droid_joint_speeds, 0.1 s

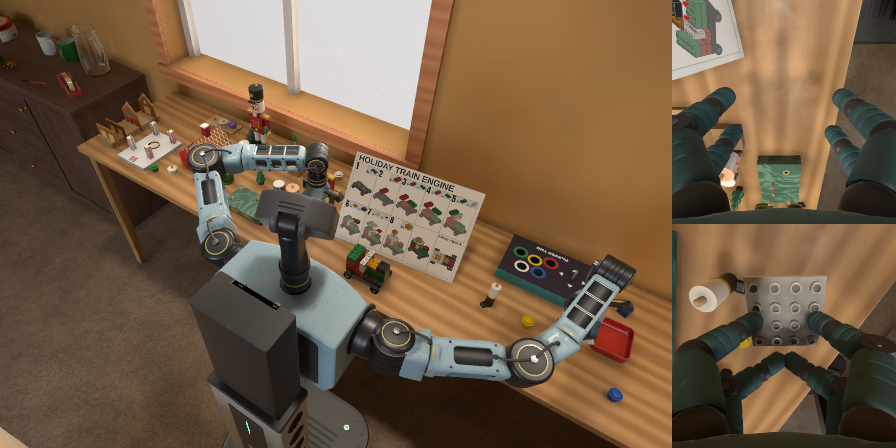R joints 85 69 -67 58 -102 105 -37, 472 -579 139, -1 0 -100, -92 -40 1, 34, tips 19 -24 131, 19 26 131, -19 6 126, -19 -6 126. L joints 112 55 -100 115 -76 93 -121, 421 198 152, 0 1 -100, -100 1 0, 78, tips 18 47 131, 19 -47 131, -19 -47 131, -19 46 131. Torso joints 562. Base. Camera -400 -377 1163, 59 36 -73, 55 -84 3

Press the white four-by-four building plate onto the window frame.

[0.03, -0.04, 0.01, -0.02, -0.03, 0.05, 0.11, 0.83, 0.000, 0.000, 0.000, 0.000, 0.000, 0.000, 0.000, 0.000, 0.000, 0.000, 0.000, 0.000, 0.00, 0.00, 0.00, 0.00, 0.00, 0.00, 0.00, 0.30, 0.000, 0.000, 0.000, 0.000, 0.000, 0.000, 0.000, 0.000, 0.000, 0.000, 0.000, 0.000, 0.000, 0.000, 0.000, 0.00]
